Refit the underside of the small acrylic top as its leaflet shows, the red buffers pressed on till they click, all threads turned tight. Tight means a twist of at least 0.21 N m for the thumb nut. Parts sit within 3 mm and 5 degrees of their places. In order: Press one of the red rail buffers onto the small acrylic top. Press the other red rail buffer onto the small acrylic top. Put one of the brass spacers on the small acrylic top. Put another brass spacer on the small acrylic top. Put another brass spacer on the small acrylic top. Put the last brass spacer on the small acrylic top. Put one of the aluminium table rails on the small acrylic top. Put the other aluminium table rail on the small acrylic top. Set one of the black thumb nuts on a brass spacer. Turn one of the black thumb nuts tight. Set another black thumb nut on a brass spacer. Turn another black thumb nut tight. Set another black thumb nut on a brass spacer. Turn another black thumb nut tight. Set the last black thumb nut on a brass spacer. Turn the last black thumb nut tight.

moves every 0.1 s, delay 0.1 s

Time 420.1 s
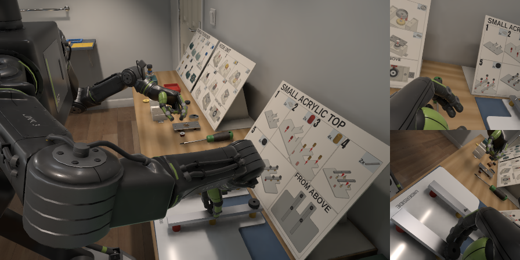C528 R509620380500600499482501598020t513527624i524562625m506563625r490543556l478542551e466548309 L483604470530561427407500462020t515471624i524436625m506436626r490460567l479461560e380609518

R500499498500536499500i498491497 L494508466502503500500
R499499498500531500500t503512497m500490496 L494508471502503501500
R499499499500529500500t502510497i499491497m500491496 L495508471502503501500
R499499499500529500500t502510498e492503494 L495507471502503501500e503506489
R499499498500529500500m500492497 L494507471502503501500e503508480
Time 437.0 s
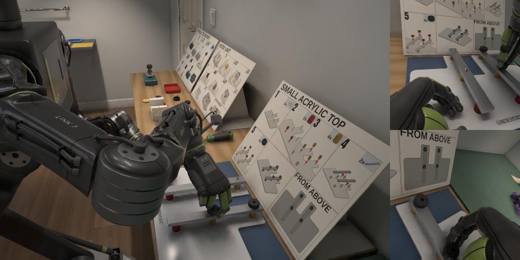C528 R510619380500600501556501417019t516530624i524563625m506565624r490543556l478542551e479557326 L475626415516570431402501478019t515471624i524436625m506436625r490460567l479461560e386621488

R497500499499532501500t500520493i498491497m500490496e512489520
R497500500500513501500t500521493 Lm499495503
hold
Lm499494503
Rt500517495i498493498m500491497
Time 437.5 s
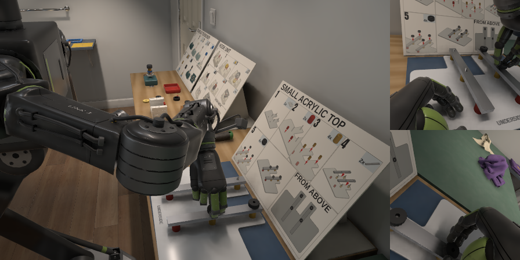C528 R511619379500600500519500402019t516530624i524563625m506565624r490543556l478542551e485553335 L475626415516570431402501478019t515471624i524436625m506436625r490460567l479461560e386621488

Rt500507498i499497499m500497499
Rt500499500i500501500m500501500
R497500500500499500500t500497500i500503500m500503500 Lm499494503
Rt499496500i500504500m500504500
Rt499497500 Lm499494503
R499500500m500501500
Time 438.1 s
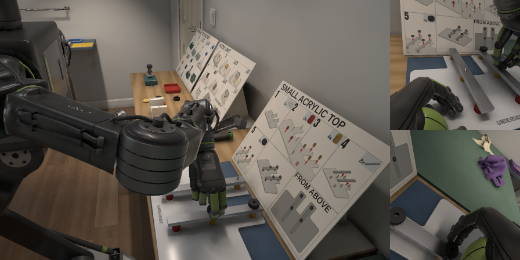C528 R510619379500600500520500402026t516527624i524567625m507568625r490543556l478542551e485553335 L475626415516570431402501478020t515471624i524436625m506436625r490460567l479461560e386621488

Rm500499500
R500500500500497500500t500499500i500501500m500499500r500498502l500499502
R500499501500479500500t500498500m500500501r500499504l501498503e499483494
R500498501500459499500i500502500r500497505l501498506
R499497500500449499500m500501500r500499506l500499504e486483472
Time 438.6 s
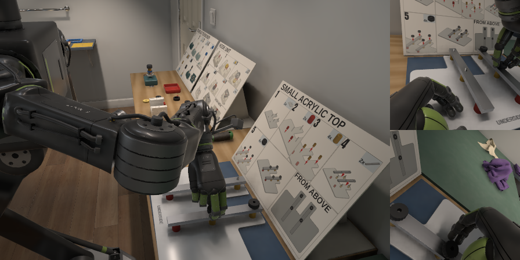C528 R510620379500600500533500405029t516524624i524569625m507569625r490542558l478541553e484550334 L475626415516570431402501478020t515471624i524436625m506436625r490460567l479461560e386621488

R498499499500447500500
R499499499500447499500r500500504l500500502
R500499500500447499500
R500498500500447499500r500500502
R500498499500447499500l500500501e463493464
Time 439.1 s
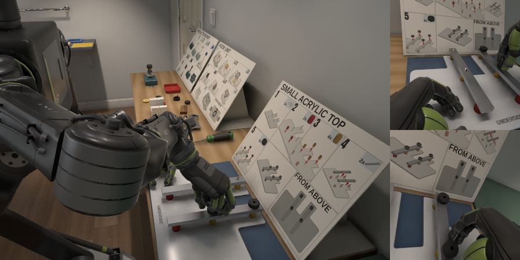C528 R509619379499600500597501475032t515523624i524570625m507570625r490540565l478540558e472545315 L475626415517570431402501478020t515471624i524436625m506435625r490460567l479461560e386621488

R500498499500452499500l500500501
R501499499500458499500
R501500500500462500500
R501499500501469500500
R501499500501474500500
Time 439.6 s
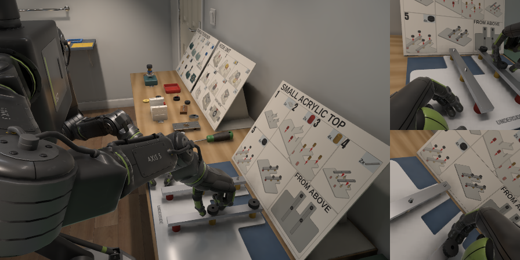C528 R509620379499600499581502558032t515523624i524570625m507570625r490540566l478540559e459541303 L475626415517570431402502478020t515471624i524436625m506435625r490460567l479461560e386620488

R501499500500475499500
R501499500500475499500 Lm499495503
R501499500500474500500e503504502
R501499501500473500500e504512502
R500500501500472500500e506515503
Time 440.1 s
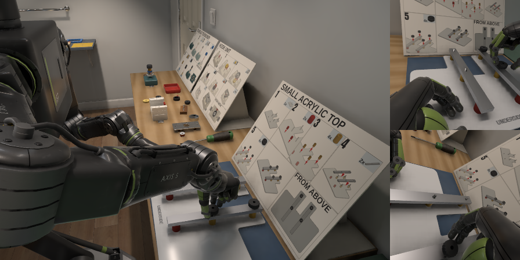C528 R509619378500600500545500589032t515523624i524570625m507570625r490540566l478540559e459540303 L475626415517570431402502478020t515471624i524436625m506435625r490460567l479461560e386621488

R500499501500470500500e509516506 Le500501500
R500500501500461500500
R500500501500453500500
R500500502500448499500
R500500502500447499500
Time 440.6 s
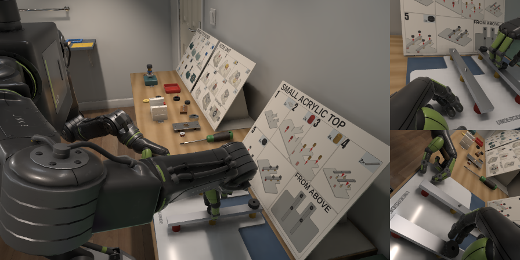C528 R509619378500600500479500598032t515523624i524570625m507570625r490540566l478540559e466547309 L475626415517570431402502478020t515471624i524436625m506435626r490460567l479461560e386622488

R500500501499447499500 Lm500495502
R500500501499449499500e527501537
R501500501499467500500
R501500501499487500500
R499500499
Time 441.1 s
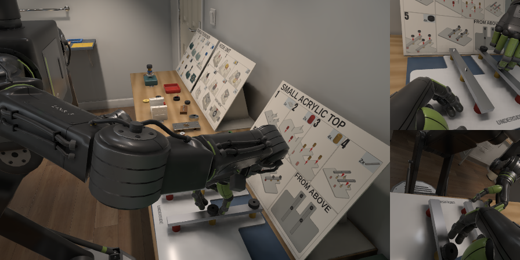C528 R510619379500600501411499546032t515523624i524570625m507570625r490540566l478540559e480550326 L475626415516570431402501478020t515471624i524436625m507436625r490460567l479461560e386620488

Lm499495503
Lm499495503
hold
hold
R500500501 Lm499495503
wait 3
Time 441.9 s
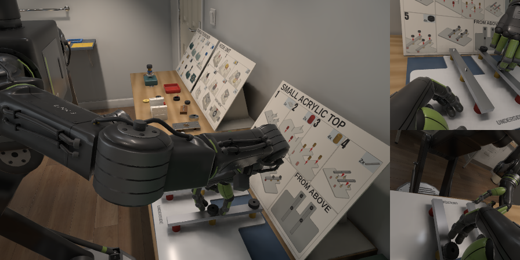C528 R510620379500600500410500544032t515523624i524570625m507570625r490540566l478540559e480550326 L475626415517570431402501478020t515471624i524436625m506436625r490460567l479461560e386620488

Rt500504500i500497500m500496500
hold
Rt499504500i500497500m500496500
Rt499504500i500497500m500496500
Ri500497500m500496500
Rt500499500i500497500m500501500
Rt500506499i499499500m500497499
Rt502521494i498492498m499490496r500500498l501500499
Rt503532487i498487495m499484493r500500497l501500497
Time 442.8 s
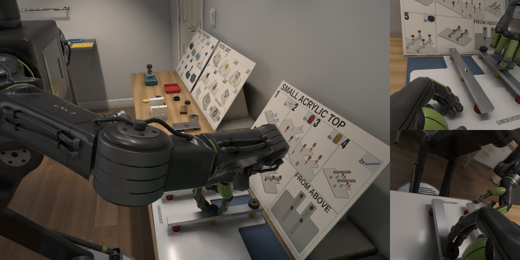C528 R510620379500600500410500544023t515528624i524565625m507566625r490540566l478540559e480550326 L475626415517570431402501478020t515471624i524436625m506436625r490460567l479461560e386620488

R500499501t502524491i499490496m499488495
R500499501500510500500t502522492i499490497m499488495r500500497 Lm499494503
R499498501500531500500t501520494i498492498r500500497l500500498
R499498500500547500500t501519494m500488496l500500498e476496466
R500498500500553500500t500518495r500500497l500501498
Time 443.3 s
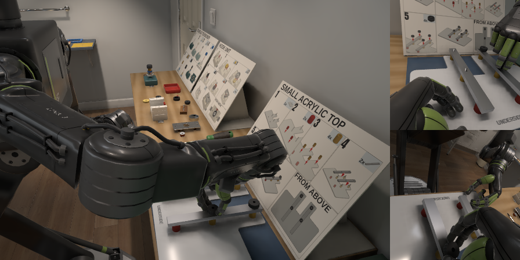C528 R510620378500600500428500570020t516530624i524564625m505565625r491540561l479540555e477550322 L475626415516570431402501478020t515471624i524436625m506436625r490460567l479461560e386620488

R500498500500554500500t500519494l500501498
R500498499500552500500t500520493i499490497r499501497l500501498
R501499499501548500500t501519493l500501498e473490476
R501499499501540500500t501517494i499491497l500501498
R501498499500533500500t501516495r500501499
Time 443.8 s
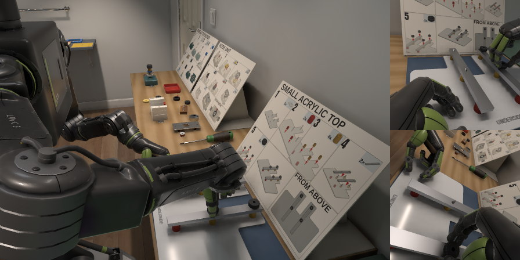C528 R509620379499600500514500599020t515531624i524564625m506566626r490541557l478541552e462547305 L475626415517570431402502478020t515471624i524436625m506435626r490460567l479461560e386621488

R501499499499530500500m499488495r500501499e491492492
R501499499499529499500i498492498
R500499499500529499500
R500499499500529500500r500501499e494507496 Le499500501
R501499499499530500500 Lm499495503
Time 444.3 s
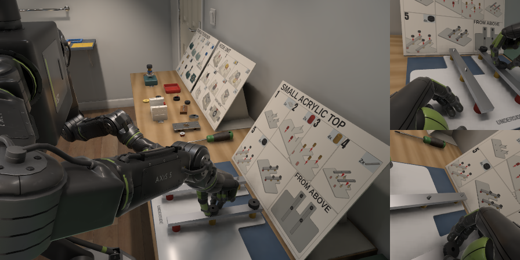C528 R509620379499600500565500576020t515531624i524565625m506566626r490542557l478542551e457544301 L475626415517570431402501478020t515471624i524436625m506435625r490460567l479461560e386621488

R501499499499533500500
R501499499499537500500
R501499499499541500500
R501499499499547500500e527507521 Lm499495502
R501499499499552500500
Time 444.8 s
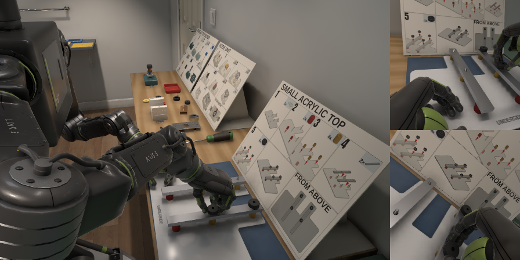C528 R509620380499600501598501518020t515531624i523565625m506566625r490543556l478542551e460549304 L475626415517570431402502478020t515471624i524436625m506436626r490460567l479461560e386621488

R500499500500554500500
R500500500500554501500
R500500500499554502500e530512540
R499500500499553502500t499516495e526507540
R498500500499553501500e523495537
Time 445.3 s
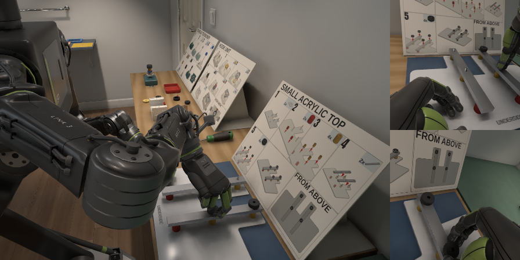C528 R510620380500600501567501426020t516530624i523564625m506565625r490543556l478542551e477555323 L475626415516570431402501478020t515471624i524436625m506436625r490460567l479461560e386621488

R498500500499546501500e518485529
R498499500500526501500
hold
Lm499494503
hold
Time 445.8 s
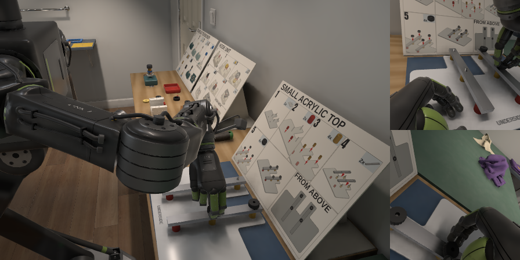C528 R510619379500600500520500402020t515530624i523564625m506565625r490543556l478542551e485552335 L475626415516570431402501478019t515471624i524436625m506436625r490460567l479461560e386621488

Rt499511497i499495498m500493498
Rt500503500i500499500m500498500
Rt500498500i500502500m500501500
Rt500497500i500504500m500503500
R499500500500500500500t499496500i500504500m500505500
Rm500504500 Lm500494503
Rt500497500m500501500r500499502l500499501
R500499501r500499504l501498503
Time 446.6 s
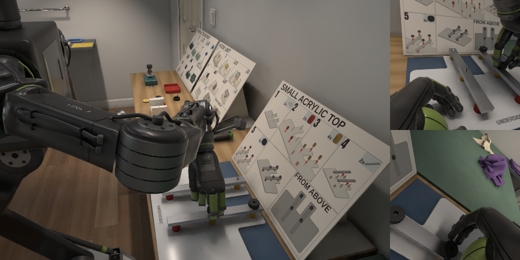C528 R510620379500600500520500402029t515525625i524569625m506570626r490543556l478542551e485553335 L475626415516570431402501478020t515471624i524436625m506435625r490460567l479461560e386621488

Rm501500500l501498506
Rt500499500r500499506l500500504
R500499500500493500500i500501500l500499502
R500499500500473499500r500499505l500500502e495489486 Lm499495503
R500499500500454499500r500500502 Lm499495504
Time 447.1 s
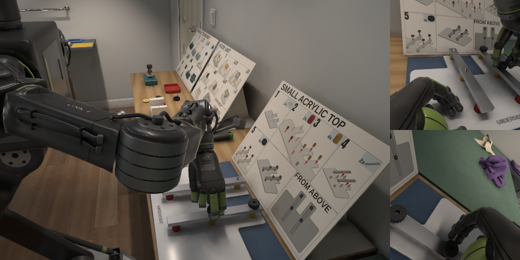C528 R510619379500600500524500403032t515524625i524570625m507570625r490541563l478540556e485552335 L475626415516570431402501478020t515471624i524436625m507435625r490460567l479461560e386621488

R499498500500447499500r500500502
R499498499499447499500l500500502e478489464
R500499499499447499500 Lm498494503
R500499500500446499500e466490458
R499499499500447500500
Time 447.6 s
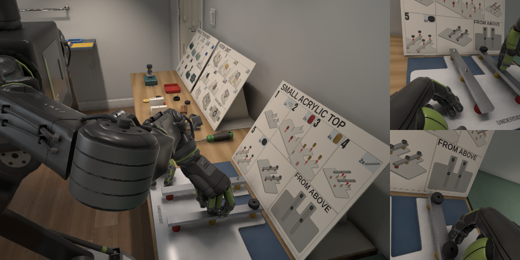C528 R510619379499600499592500462032t515523625i524570625m507570625r490540566l478539559e475546318 L475626415517570431402502478020t515471624i524436625m506436626r490460567l479461560e386621488

R500499499500449499500 Lm499494502
R500499499500454499500e472491477 Le499501500
R500499499500459500500
R501499500501464500500
R502499501501470500500e495491497
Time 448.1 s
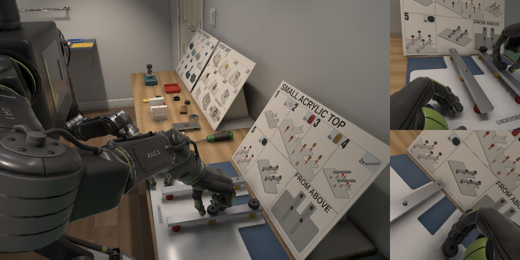C528 R509620379499600499587501550032t515523625i524571625m507570626r490540566l478539559e460541303 L475626415517570431402502478020t515471624i524436625m506435626r490460567l479461560e386621488

R502499501500475500500 Lm500495502
R501499500500476500500
R501499500500476500500e501500500
R501499500500475499500
R500500500500473500500e504512502
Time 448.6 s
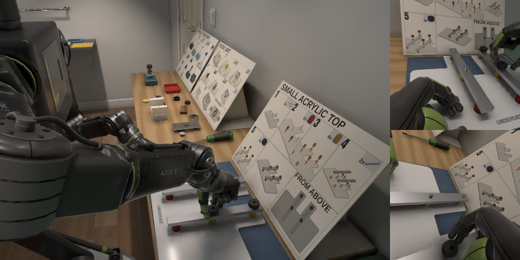C528 R509619379500600500552501585032t515523625i524571625m507570626r490540566l478539559e459538303 L475626415517570431402501478020t515471624i524436625m506435625r490460567l479461560e386621488

R500500501500472500500e506517503
R499500501500470500500e508519506 Le500502500
R500499501500461499500
R500499501500453500500 Lm499496503
R500500502500448500500
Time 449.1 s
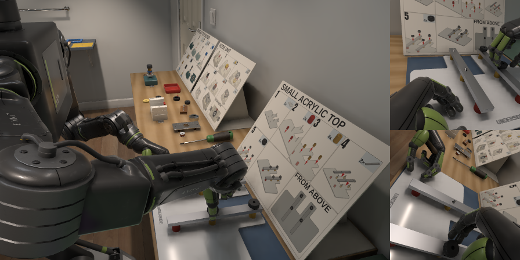C528 R509620378500600499496501600032t515523625i524571625m507571626r490540566l478539559e464546306 L475626415517570431402502478020t515471624i524436625m507435625r490460567l479461560e386621488

R500500502500447499500
R500500501499446499500e531503538
R500500501499450499500
R501500501499469500500
hold
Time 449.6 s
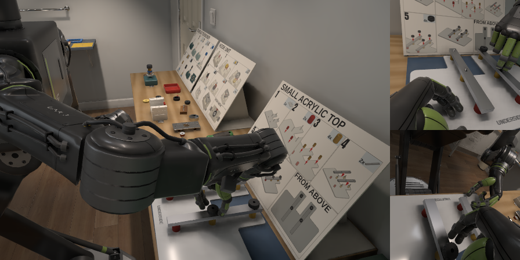C528 R510619379500600501415500553032t515523625i524571625m507571626r490540566l478539559e479549324 L475626415517570431402501478019t515471624i524436625m506436625r490460567l479461560e386621488

hold
R499499499499500499500
hold
hold
Rt500506500i500495500m500494500 Lm499494502
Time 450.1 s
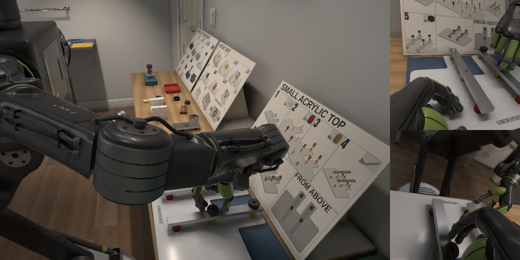C528 R510619378500600500410500544032t515523625i524571625m507571626r490540566l478539559e480549326 L475626415517570431402502478019t515471624i524436625m506436625r490460567l479461560e386621488

hold
Ri500495500m500494500
R500499501t500501500i500499500m499499500 Lm499495503
Rt501512496i499495498m499493497r500500499l501500499
Rt502523492i498490497m499488495r500500497l501500497
R500500501500504500500t502526490i498489496m499486494
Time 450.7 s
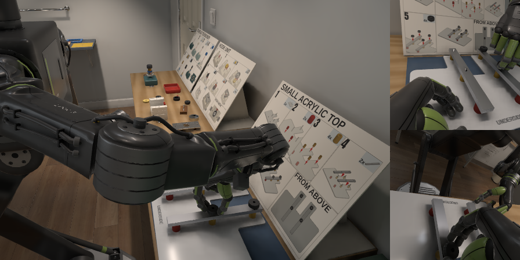C528 R510620378500600500410500545021t516529624i524564625m506566626r490540565l479539559e480549326 L475626415516570431402501478020t515471624i524436625m506435625r490460567l479461560e386621488

R499499501500522500500t501519494i499492498m500490496r500500497e491498485
R499499500500542500500m500489496r500500497l501500498
R499498500501552500500m500490496l501500498
R499498499501554500500r500500497l500500498e469493464
R500499500500552500500t502520493i499491497m500489495r500500497l500500498
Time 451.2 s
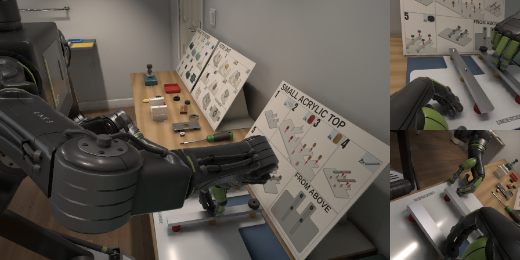C528 R509620378500600499454501589020t515530624i524564625m506566625r490540561l479540555e473549315 L475626415517570431402501478020t515471624i524436625m506435625r490460567l479461560e386622488

R500499500500550500500t502521493i498490497m500487495l500500498
R501498500501543500500t502520493r500501498l500501498e477490480
R501499499501535500500l500501498
R501499499500531500500t502519494m499487495r499501498
R501499500499530499500
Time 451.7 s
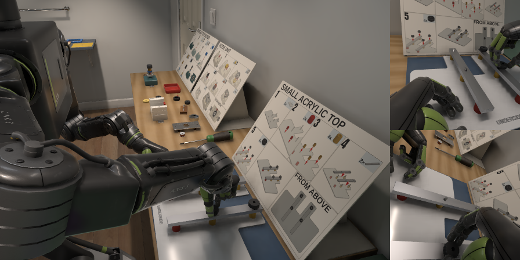C528 R509620379499600500532500595020t515531624i523564625m506566626r491541558l479541552e460544303 L475626415517570431402502478020t515471624i524436625m506435625r490460567l479461560e386621488

R501499499499530499500e492502494 Le499501500
R501499499500529500500t501518494i499491497m500488495r500502499l500501499
R501499499500529500500
R501499499499532500500
R501499499499536500500t501517494
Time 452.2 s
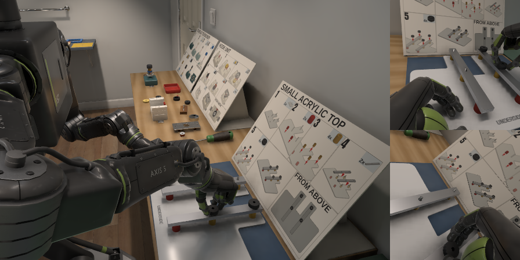C528 R509620379499600500577501563020t515531624i524565625m506566626r490543556l478542551e456545301 L475626415517570431402502478020t515471624i524436625m506435625r490460567l479461560e386621488

R501499500499538500500
R501500500499544500500
R501500500500550500500t501518494e531510527
R500500500500553500500
R500500500500554501500e536510541
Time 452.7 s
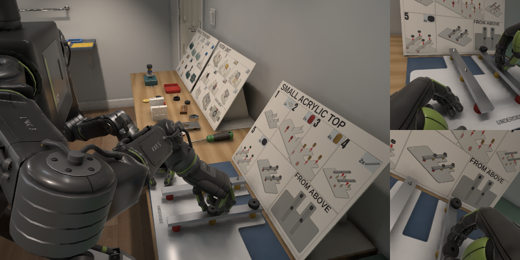C528 R509620380500600501599501487020t516530624i524564625m506566625r490543556l478542551e466550309 L475626415517570431402502478020t515471624i524436625m506435625r490460567l479461560e386621488

R500500500499554501500
R500500500499554501500
R499501500500554502500t500514496i499493498m500491497e522507537 Lm499496502
R499501500500552502500t500517495i498492498m500490497e520490533
R499500500499535501500t500519494i498491498m499489496e513488522
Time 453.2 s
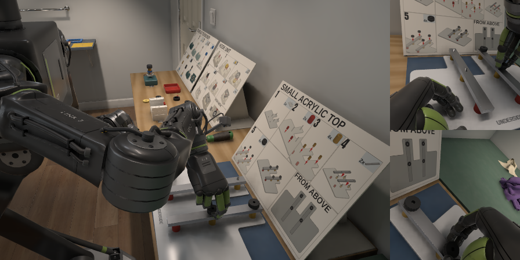C528 R510620379500600501540501409020t516530624i524564625m507565625r490543556l478542551e481555330 L475626415517570431402502478020t515471624i524436625m506436625r490460567l479461560e386621488

Rt500520493i498490497
R498500500500502500500
Rt501519494i499491497 Lm499495503
hold
Rt500516495i499493498m500491497
Rt500507498i499497499m500496499 Lm500494503
Rt500499500i500501500m500501500
Rt500497500i500503500m500503500
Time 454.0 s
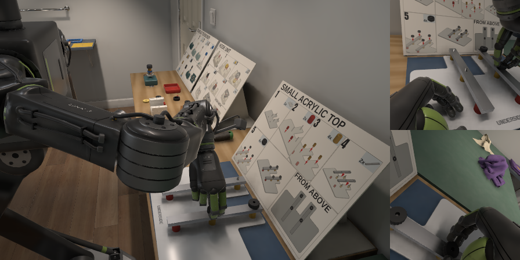C528 R510620379500600500520500402021t516530624i524564625m506566625r490543556l478542551e485552336 L475626415516570431402501478019t515471624i524436625m506436625r490460567l479461560e386621488

Rt500495500i500504500m500504500 Lm499494503
hold
hold
Rr500499501l500499501
R500499500500498500500t500499500i499501500r500497503
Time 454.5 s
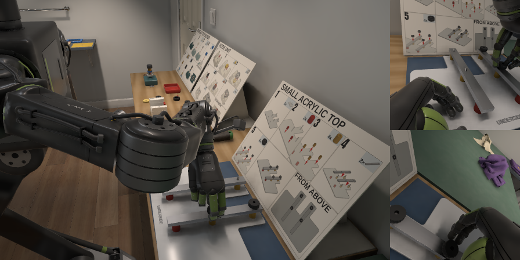C528 R510620379500600500520500402030t516525624i524569625m506570626r490543556l478542551e485552336 L475626415516570431402501478020t515471624i524436625m506435625r490460567l479461560e386621488

R500499500500482500500r500498506l500499504
R501498500500461499500r500499504l501499504e492489482
R500498500500449499500r500500503l501499506
R499498500500446499500i500501500r500500502e480486465
R499499500500446499500r500500502l500499504
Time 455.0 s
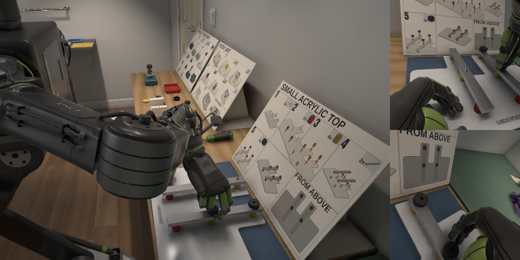C528 R510620379499600500571501430031t516524624i523570625m506570626r490540561l479540556e481549328 L475626415516570431402501478020t515471624i524436625m506435625r490460567l479461560e386621488

R499499500500447499500r500500502l500500502
R499499500500447499500r500500502e465492461
R500499499500447499500r500500502
R500498499500451499500r500500502
R500499499500458499500e479489483 Le500500500
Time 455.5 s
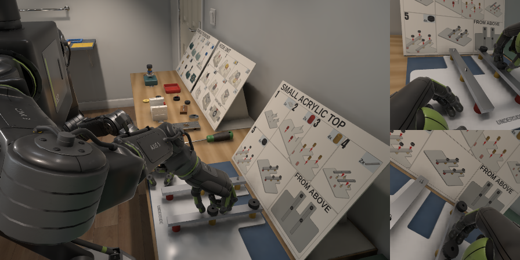C528 R509620379499600499597501523031t515524624i523570625m506570626r490540565l478539559e465544308 L475626415517570431402502478020t515471624i524436625m506435625r490460567l479461560e386621488

R501499500500463500500
R502499500500468500500
R501499500501473500500 Lm499495502
R501499500500475500500
R501499500500476499500
